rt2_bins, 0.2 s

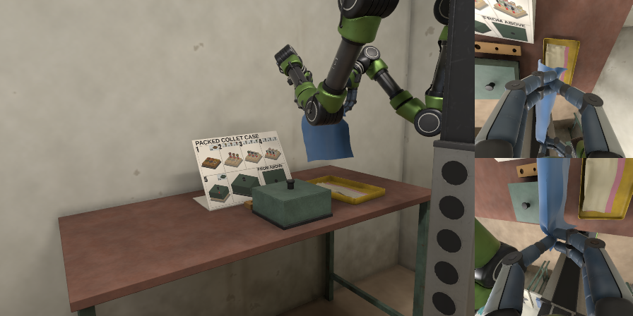R 368 -7 376, -1 35 -94, 4 -94 -35, 0, tips 0 -7 143, 12 8 145, -12 7 144. L 563 -5 376, 0 -17 -99, 2 -99 17, 0, tips 0 2 141, 12 -4 144, -12 -3 144. Base. Camera -565 1030 474, 84 -50 -20, -52 -85 -4

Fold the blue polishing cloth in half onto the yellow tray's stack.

0 128 128 128 128 128 128 255 128 128 128 128 128 128 128 128 128 128 128 128 128 128 128 254 128 128 128 128 128 128 128 128 128 127 102 128
